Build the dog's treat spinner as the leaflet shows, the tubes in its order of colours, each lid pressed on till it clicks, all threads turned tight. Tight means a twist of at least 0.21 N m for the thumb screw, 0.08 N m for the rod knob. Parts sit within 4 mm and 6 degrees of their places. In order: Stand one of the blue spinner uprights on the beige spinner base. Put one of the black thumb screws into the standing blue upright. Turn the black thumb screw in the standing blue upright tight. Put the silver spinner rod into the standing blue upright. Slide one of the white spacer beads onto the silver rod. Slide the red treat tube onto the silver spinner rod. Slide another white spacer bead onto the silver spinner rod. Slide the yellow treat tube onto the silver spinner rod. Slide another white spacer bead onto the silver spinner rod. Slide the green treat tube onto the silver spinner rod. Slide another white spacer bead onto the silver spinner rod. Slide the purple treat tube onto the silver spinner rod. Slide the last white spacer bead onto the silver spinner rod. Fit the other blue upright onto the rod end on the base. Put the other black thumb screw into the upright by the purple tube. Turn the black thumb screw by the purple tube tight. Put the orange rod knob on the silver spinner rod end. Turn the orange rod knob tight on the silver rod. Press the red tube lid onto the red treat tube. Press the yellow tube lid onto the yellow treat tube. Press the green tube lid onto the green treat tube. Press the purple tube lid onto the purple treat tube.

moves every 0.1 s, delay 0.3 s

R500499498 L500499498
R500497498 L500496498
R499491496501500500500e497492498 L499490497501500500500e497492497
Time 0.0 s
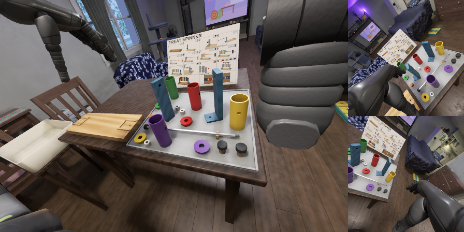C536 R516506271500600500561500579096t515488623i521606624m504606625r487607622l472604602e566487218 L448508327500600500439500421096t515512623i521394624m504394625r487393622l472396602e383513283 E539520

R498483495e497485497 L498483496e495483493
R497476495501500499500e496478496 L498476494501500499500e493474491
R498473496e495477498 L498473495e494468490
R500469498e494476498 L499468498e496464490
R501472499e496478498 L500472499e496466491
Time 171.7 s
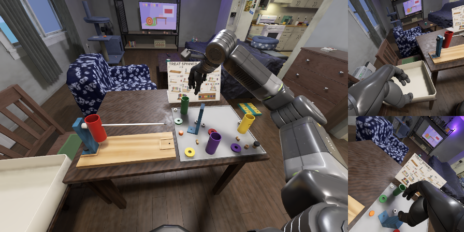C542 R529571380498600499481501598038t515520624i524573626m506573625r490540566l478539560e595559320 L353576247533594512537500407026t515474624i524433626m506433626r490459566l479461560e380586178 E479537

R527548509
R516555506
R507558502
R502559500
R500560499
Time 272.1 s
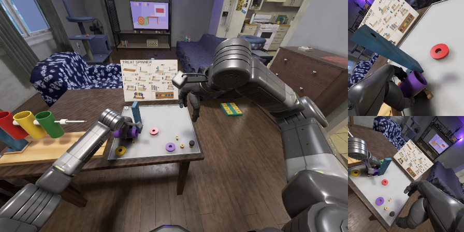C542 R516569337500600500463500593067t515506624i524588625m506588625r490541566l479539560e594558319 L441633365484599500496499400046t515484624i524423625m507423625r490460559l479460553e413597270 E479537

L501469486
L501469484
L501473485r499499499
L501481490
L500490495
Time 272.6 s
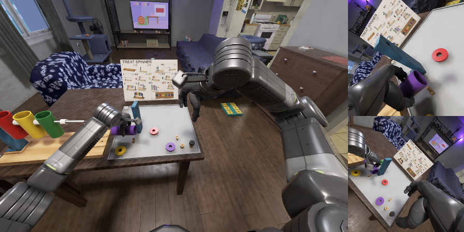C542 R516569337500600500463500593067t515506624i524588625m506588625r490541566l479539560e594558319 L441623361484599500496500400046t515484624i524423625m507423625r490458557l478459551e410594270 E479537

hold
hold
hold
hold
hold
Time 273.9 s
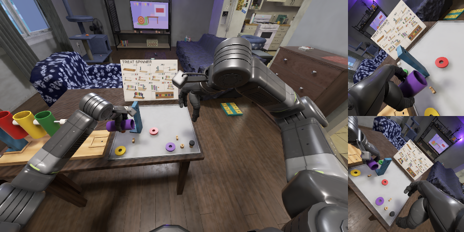C542 R516569337500600500463500593067t515506624i524588625m506588625r490541566l479539560e594558319 L441608357493600504501504400046t515484624i524423625m507423625r489457556l478459551e406591269 E479537

L511481493507491484500e501509494
L515486493507491484500
L517491492508491483500
L519495491508491483500
L521499490508491484500
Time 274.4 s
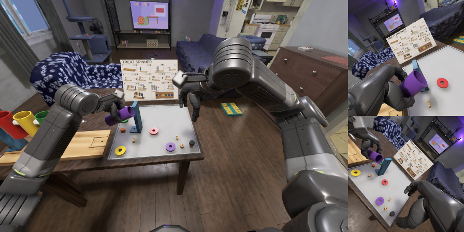C542 R516569337500600500463500593067t515506624i524588625m506588625r490541566l479539560e594558320 L445593356519597518519514403046t515484624i524423625m507423625r489457556l478459551e406593268 E479537

L523501490507491484500
L523503490508491483500
L522506490508491483500e512524484
L522509490508491484500e507520483
L520511491507491484500e504518482
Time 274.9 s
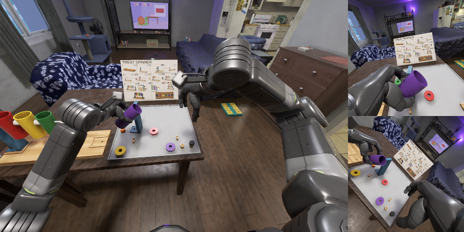C542 R516570337500600500463500593067t515506624i524588625m506588625r490541566l479539560e594558320 L456591353541585534539518410046t515484624i524423625m507423625r489457556l478459551e411604263 E479537

L519513491507491483500t503476495m499513497e507519480
L517517492508491483500e508520477
L516520492508491484500e510521475
L512527493508491484500e512522471
L509532494508491483500e513522469
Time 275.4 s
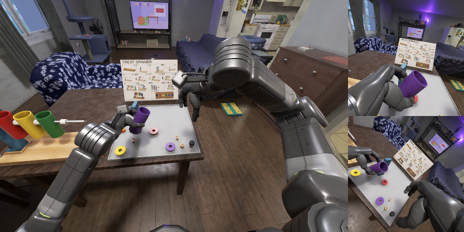C542 R516569337500600500463500593067t515506624i524588625m506588625r490541566l479539560e594558320 L467595350556565552557515419046t515484624i524423625m506423625r489457556l478459551e415615254 E479537

L505540496508491483500e518524464
L501543497507491484500e527524462
L500539497506492486500e531521465
L500531497505494489500e529515472
R499499499 L500518498503496494500e519509484
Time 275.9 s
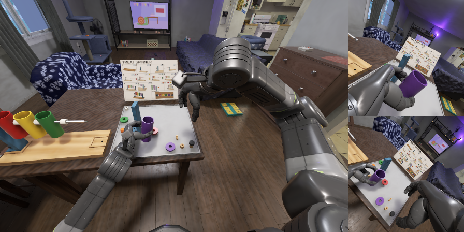C542 R516569337500600500463500593067t515506624i524588625m506588625r490541566l479539560e594558320 L472608348561540568572507431046t516484624i524423625m506424626r489457556l478459551e421626239 E479537

Lt501476495e509503494
hold
hold
hold
hold
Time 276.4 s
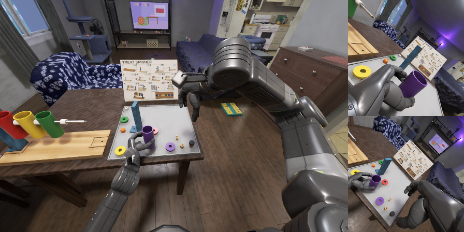C542 R516569337500600500463500593067t515506624i524588625m506588625r490541566l479539560e594558320 L473621348560526576578500438046t516484624i524423625m506424626r489457556l478459551e432633228 E479537

hold
L498505499502500500500
L497511500
L497513499502500501500
L499507499t500482497i500509499m500510498
L499503499t500494499i500503500m500503499
Lt500501500i500499500m500499500
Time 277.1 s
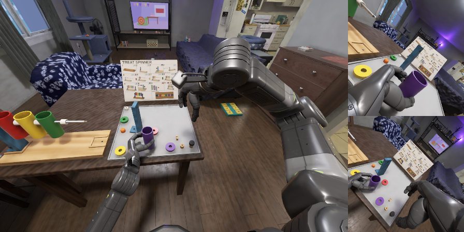C542 R516569338500600500463500593067t515506624i524588625m506588625r490541566l479539560e594559320 L472623348560525576579501438046t515484624i524423625m506424626r489457556l478459551e433633227 E479537

Lt500501500m500499500
Lt500501500i500498500m500498500
Lt500502500i500498500m500498500
Lt500505500i500494500m500494500r500501501l500501501
Lt500509500i500491500m500491500r501503503l501502503
Lt500507500r500502506l501502505
hold
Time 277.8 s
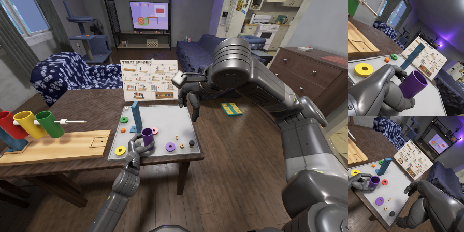C542 R516569338500600500463500593067t515506624i524588625m506588625r490541566l479539560e594558320 L472625348560525576578502438052t515487624i524420625m506420626r489457556l478459551e434633226 E479537

Lr500500503
Lr500500502l500500502
Lr500500502
Lr500500502l500500502
Lr500500502
Lr500500502l501500502
hold
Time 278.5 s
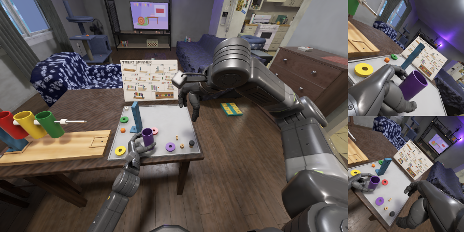C542 R516569338500600500463500593067t515506624i524588625m506588625r490541566l479539560e594558320 L472625348560525576578502438068t515495624i524412625m506412626r490460564l478461557e434633226 E479537

hold
R490507501500496500500e500497500 L493491491
R480516504500491500500e498499501 L484482482500501500500
R468525507500487500500 L471472475498503503500
R462529509500484500500 L462466475496505506500e435478495
R458533510500483500500 L456463478495508509500e422466501
R459534511501482500500e477525508 L454463481494510511500e420455502
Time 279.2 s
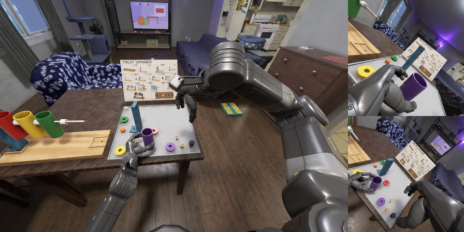C542 R512572338500600500458500591067t515506624i524588625m506588625r490541566l479539560e593558320 L469622345560525576578502438068t515495624i524412625m506412626r490460566l479461560e430633224 E479537

R459535510501482501500 L453462482493510512500e423446500
R459534510501482501500 L453460482493510512500e429437495
R459533510500483501500 L453461483493511512500
R461532509500483501500 L453462484493511512500
R466528508501485501500 L454463483493511512500
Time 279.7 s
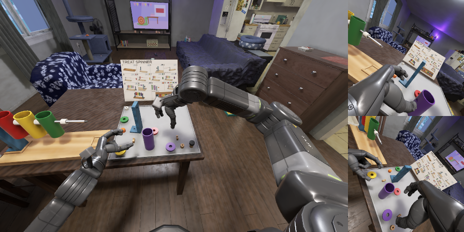C542 R493588344500600499434501575067t515506624i524588625m506588625r490541566l479539560e584568324 L449606334564540566569507428068t515495624i524412625m506412626r490460566l479461560e396616223 E479537

R474522507501488501500 L454464483493510512500
R486512504 L453466482493510512500
R495504501 L451470482493510512500
L449474481493511512500
L448480481492511512500
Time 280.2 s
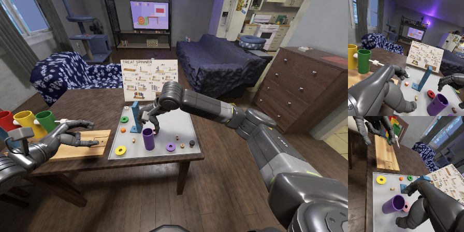C542 R476604348500600500417500555067t515506624i524588625m506588625r490541566l479539560e572576326 L426589325563561548554511416068t515495624i524412625m506412626r490460566l479461560e372583215 E479537

R501499499500499500500 L448486480493511512500
L448490480493511512500
L447492480493511512500
L446493480493511513500
L447494480493510513500
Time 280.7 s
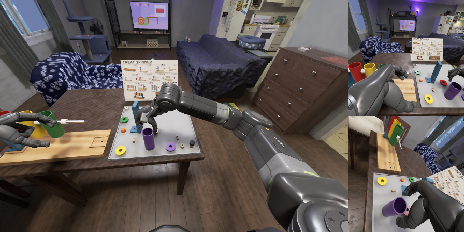C542 R474605349500600500416500554067t515506624i524588625m506588625r490541566l479539560e571577327 L400578316555578529536509407068t515495624i524412625m506412626r490460566l479461560e367566205 E479537

L449494480493510512500
L456494483494509511500
L465495487495507509500
L480497492
hold
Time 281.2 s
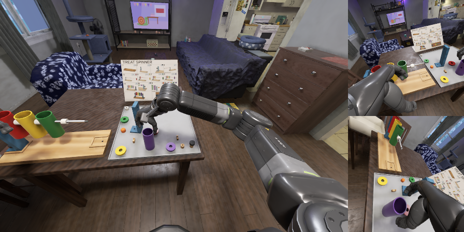C542 R474605349500600500415500553067t515506624i524588625m506588625r490541566l479539560e571577327 L372576306542590511518504402068t515495624i524412625m506412626r490460566l479461560e367563205 E479537

hold
L502498499500500501500
hold
R501499500
hold
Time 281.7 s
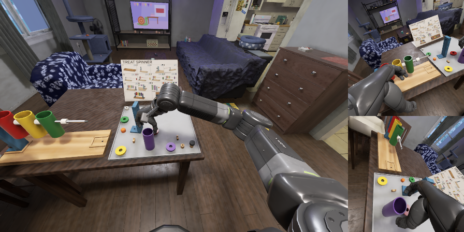C542 R474605349500600500415500553067t515506624i524588625m506588625r490541566l479539560e571577327 L362575302535593505512501401068t515495624i524412625m506412626r490460566l479461560e367563208 E479537

hold
hold
hold
hold
R503499500 L503498500
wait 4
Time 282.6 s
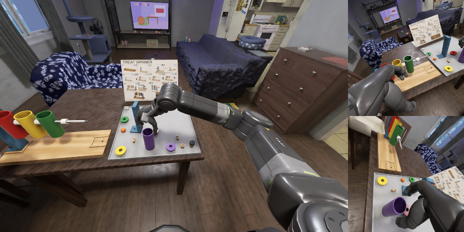C542 R475605349500600500415500553067t515506624i524588625m506588625r490541566l479539560e571577327 L363575302535594505512501401068t515495624i524412625m506412626r490460566l479461560e367563208 E479537

Re496511498 L501499500
Re491524494 Le500497500
Re486533491
Re484533490
Re482532489
Re479531487
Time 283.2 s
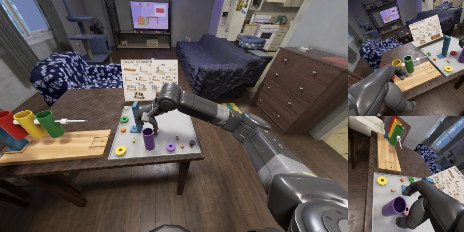C542 R475605349500600499415500553067t515506624i524588625m506588625r490541566l479539560e570581326 L363575302535594504512500401068t515495624i524412625m506412626r490460566l479461560e367563208 E479537

Re477530485
Re478526486
hold
hold
hold
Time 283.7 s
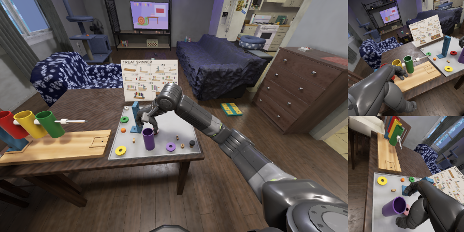C542 R475605349500600499415500553067t515506624i524588625m506588625r490541566l479539560e561596320 L363575302535594505512501401068t515495624i524412625m506412626r490460566l479461560e367562208 E479537

R500514499501500500500
R498528499
R499531499
R500520500
R501511499
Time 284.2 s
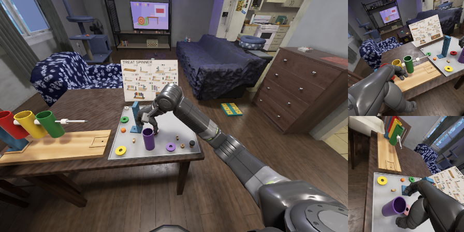C542 R475606349500600500415500553067t515506624i524588625m506588625r490541566l479539560e558601317 L363575302535594505512501401068t515495624i524412625m506412626r490460566l479461560e367562208 E479537

hold
hold
Rt500504500i500498500m500497500
Rt500509500i500492500m500492500
Rt500513500i500488500m500488500
